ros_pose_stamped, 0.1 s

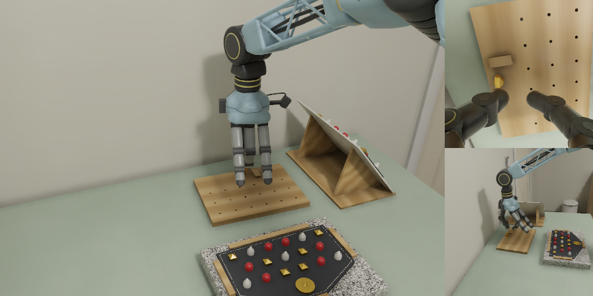R 893 -272 88, -4 2 -100, -87 48 4, 20, tips 0 -24 176, 30 118 163, 0 19 178, -30 118 162. Camera 204 274 640, 71 -49 -52, -57 -82 0
pose: {position: {x: 0.8931, y: -0.2724, z: 0.0880}, orientation: {x: 0.508, y: -0.861, z: -0.018, w: 0.012}}
gripper: {position: 0.0202}
thumb: {thumb_x: 0.0000, thumb_y: -0.0240, thumb_z: 0.1756}
index: {index_x: 0.0303, index_y: 0.1183, index_z: 0.1625}
middle: {middle_x: 0.0000, middle_y: 0.0195, middle_z: 0.1781}
ring: {ring_x: -0.0303, ring_y: 0.1184, ring_z: 0.1625}

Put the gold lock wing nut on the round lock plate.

pose: {position: {x: 0.9142, y: -0.2797, z: 0.0833}, orientation: {x: 0.528, y: -0.849, z: -0.014, w: 0.011}}
gripper: {position: 0.0208}
thumb: {thumb_x: 0.0000, thumb_y: -0.0236, thumb_z: 0.1758}
index: {index_x: 0.0303, index_y: 0.1244, index_z: 0.1566}
middle: {middle_x: 0.0000, middle_y: 0.0205, middle_z: 0.1784}
ring: {ring_x: -0.0303, ring_y: 0.1245, ring_z: 0.1565}
